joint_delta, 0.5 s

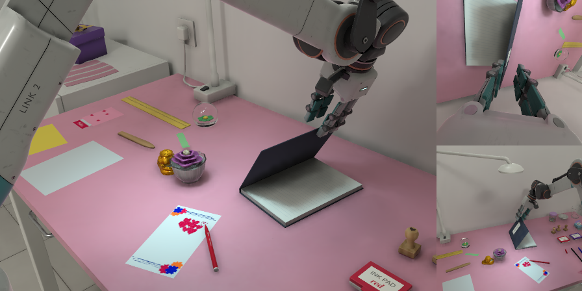R joints 50 43 121 28 89 1, 582 -478 900, 37 29 -88, 69 55 47, 30. Torso joints 11. Camera -336 -395 1351, 87 13 -48, 10 -99 -8

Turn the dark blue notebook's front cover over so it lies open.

R411495440386485587500
